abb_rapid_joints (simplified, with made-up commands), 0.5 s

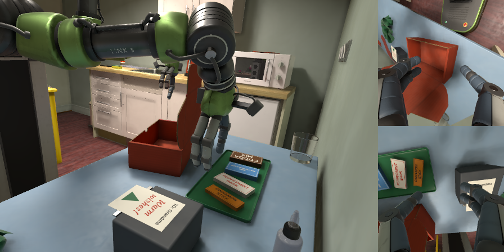R joints -11 17 80 36 -82 113, 577 -62 161, -1 -2 -100, -21 -98 2, 72, tips 0 -45 146, 12 44 147, -12 44 147. L joints 48 -11 120 -3 -105 -134, 290 374 202, 5 -57 -82, -7 81 -58, 75, tips 0 47 146, 12 -46 147, -12 -46 147. Torso joints 838. Base. Camera 644 -489 358, -26 91 -31, 95 30 7
T_ROB_R: MoveAbsJ [-10.8,17.0,80.3,35.9,-81.7,112.8], v10, fine, tool0;
T_ROB_R: g_MoveTo 72.2;
T_ROB_R: Set_thumb [0.0,-45.0,145.6];
T_ROB_R: Set_index [11.5,44.3,146.9];
T_ROB_R: Set_middle [-11.5,44.3,146.9];
T_ROB_L: MoveAbsJ [48.0,-11.4,119.9,-3.5,-105.0,-134.1], v10, fine, tool0;
T_ROB_L: g_MoveTo 75.5;
T_ROB_L: Set_thumb [0.0,46.7,145.6];
T_ROB_L: Set_index [11.5,-45.9,146.6];
T_ROB_L: Set_middle [-11.5,-45.9,146.6];
Set_torso [838.3];
Set_base [0.0,0.0,0.0];

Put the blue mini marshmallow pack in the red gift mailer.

T_ROB_R: MoveAbsJ [-10.6,16.5,81.2,36.0,-82.0,112.8], v300, fine, tool0;
T_ROB_R: g_MoveTo 72.4;
T_ROB_R: Set_thumb [0.0,-45.9,145.5];
T_ROB_R: Set_index [11.5,44.5,147.0];
T_ROB_R: Set_middle [-11.5,44.5,147.0];
T_ROB_L: MoveAbsJ [48.1,-11.9,120.7,-3.4,-105.1,-134.2], v300, fine, tool0;
T_ROB_L: g_MoveTo 75.8;
T_ROB_L: Set_thumb [0.0,46.6,145.6];
T_ROB_L: Set_index [11.5,-46.0,147.0];
T_ROB_L: Set_middle [-11.5,-46.0,147.0];
Set_base [79.7,80.4,4.2];
